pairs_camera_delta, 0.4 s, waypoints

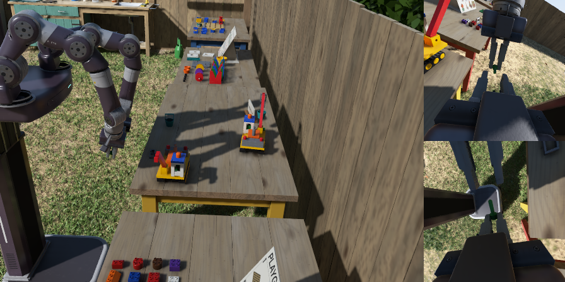R -411 52 1542, -25 65 72, 97 19 17, 14. L -409 -6 1600, -1 74 -67, -97 -18 -17, 30. Base. Camera 1677, 4 -89 -46

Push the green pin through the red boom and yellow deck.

R: position x=+3 y=-17 z=-10 rotation rx=+0.0 ry=-0.2 rz=-0.4 grip=-14 | L: position x=+6 y=-7 z=+2 rotation rx=+3.8 ry=-2.7 rz=-5.2 | base forward=+0 left=+0 turn_left=+0.0
